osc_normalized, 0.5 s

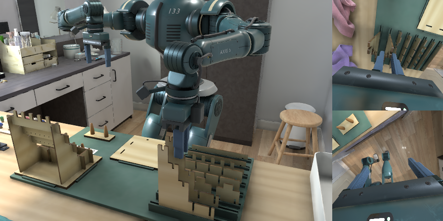R 298 -198 242, 1 0 -100, 0 -100 0, 110. L 577 414 167, 0 0 -100, -97 -26 0, 20. Base. Camera 1035 727 487, -73 -57 -38, -61 79 -1

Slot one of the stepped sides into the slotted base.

[0.000, 0.000, 0.000, 0.000, 0.000, 0.000, -1.00, -0.001, 0.000, -0.209, 0.000, 0.000, 0.000, 0.64, 0.000, 0.000, 0.000]
